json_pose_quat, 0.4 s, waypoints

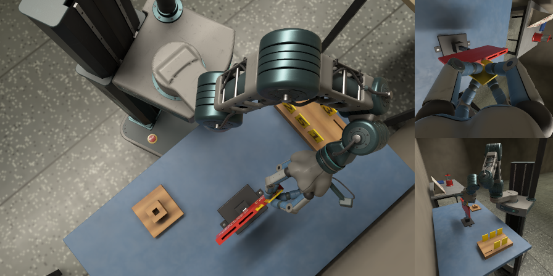R 432 -198 262, -30 -66 -69, -84 -16 52, 15, tips 0 -17 156, 17 0 156, 0 17 156, -17 0 156. Base. Camera 283 -247 1090, -7 12 -99, 90 44 -1
{"arm": {"position": [0.432, -0.198, 0.262], "rotation": [0.387, 0.758, -0.521, 0.067], "gripper": 0.015, "thumb": [0.000, -0.017, 0.156], "index": [0.017, 0.000, 0.156], "middle": [0.000, 0.017, 0.156], "ring": [-0.017, 0.000, 0.156]}, "base": [0.000, 0.000, 0.000]}

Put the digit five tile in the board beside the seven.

{"arm": {"position": [0.430, -0.202, 0.266], "gripper": 0.035, "thumb": [0.000, -0.027, 0.157], "index": [0.027, 0.000, 0.157], "middle": [0.000, 0.028, 0.156], "ring": [-0.028, 0.000, 0.157]}}
